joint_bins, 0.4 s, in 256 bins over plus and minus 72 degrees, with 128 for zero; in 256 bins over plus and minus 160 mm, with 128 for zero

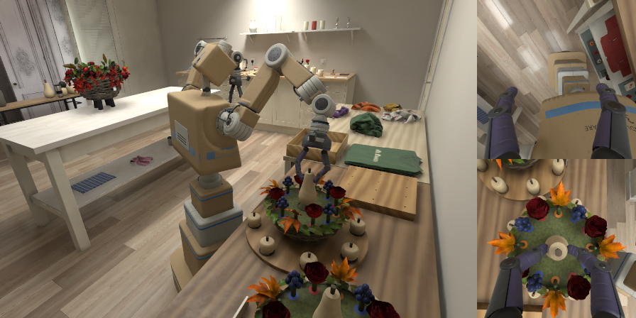R joints 147 0 104 119 12 45 -2, 115 -598 220, -38 -22 -90, -50 87 0, 28, tips 0 -21 146, 0 23 146. L joints 153 17 -93 110 -81 60 -84, 251 130 315, 0 0 -100, 0 -100 0, 126, tips 0 75 146, 0 -74 147. Torso joints 434. Base. Camera -450 -1164 648, 43 80 -42, 87 -49 -4

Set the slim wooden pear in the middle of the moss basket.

127 128 128 130 128 126 129 26 128 128 128 128 128 128 128 128 128 128 128 128 128 255 128 128 128 128 128 128 128 128 128 128
